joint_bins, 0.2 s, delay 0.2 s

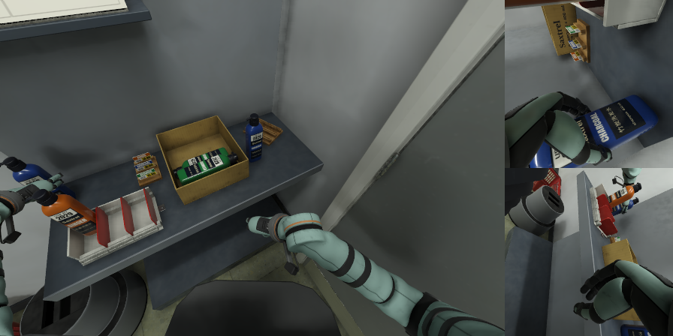R joints 15 24 -48 127 41 -85 8, 322 -14 860, 32 -7 -94, 29 96 3, 15, tips 12 26 104, 18 53 105, 4 53 105. L joints -2 36 39 87 79 -57 -87, 419 645 915, 53 63 -57, -76 65 1, 51, tips 13 -8 105, 18 -70 105, 3 -73 105. Torso joints 298. Base. Head 1 48. Camera 107 4 1420, 62 1 -79, 2 -100 0

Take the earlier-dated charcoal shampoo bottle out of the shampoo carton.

128 128 128 128 128 128 128 47 128 128 128 128 128 128 128 128 128 128 128 128 128 128 128 128 160 128 147 132 128 115 130 128 120 129 128 128 128 128 128 128
